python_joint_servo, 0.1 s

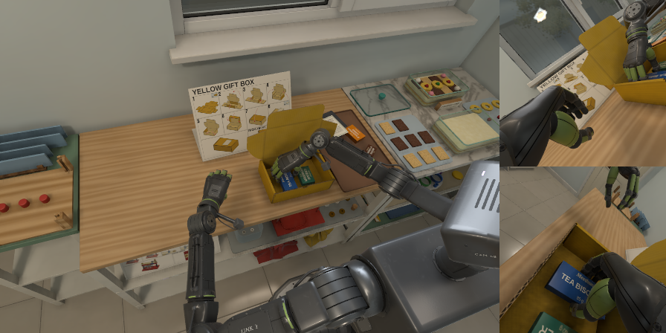R joints 55 3 -51 60 70 -73 -51, 526 69 27, 1 0 -100, 0 100 0, 50, tips 14 12 124, 21 76 125, 4 76 125, -12 76 122, -28 90 109. L joints -4 58 0 106 95 -29 -38, 501 323 117, 49 -30 -82, -70 42 -58, 25, tips 15 -27 125, 22 -67 125, 4 -67 126, -13 -67 121, -27 -70 109. Torso joints 392. Base. Camera -2 466 980, 53 -24 -82, -31 -95 7
right.servo_j([0.963, 0.050, -0.898, 1.044, 1.219, -1.277, -0.898])
right.gripper.move(0.050)
right.move_thumb(0.014, 0.012, 0.124)
right.move_index(0.021, 0.076, 0.125)
right.move_middle(0.004, 0.076, 0.125)
right.move_ring(-0.012, 0.076, 0.122)
right.move_little(-0.028, 0.090, 0.109)
left.servo_j([-0.063, 1.015, 0.006, 1.855, 1.654, -0.502, -0.668])
left.gripper.move(0.025)
left.move_thumb(0.015, -0.027, 0.125)
left.move_index(0.022, -0.067, 0.125)
left.move_middle(0.004, -0.067, 0.126)
left.move_ring(-0.013, -0.067, 0.121)
left.move_little(-0.027, -0.070, 0.109)
torso.move(0.392)
base.move(0.000, 0.000, 0.000)

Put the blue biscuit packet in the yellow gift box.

right.servo_j([0.958, 0.047, -0.898, 1.031, 1.217, -1.267, -0.910])
right.gripper.move(0.035)
right.move_thumb(0.015, 0.024, 0.123)
right.move_index(0.021, 0.071, 0.124)
right.move_middle(0.004, 0.072, 0.124)
right.move_ring(-0.013, 0.074, 0.121)
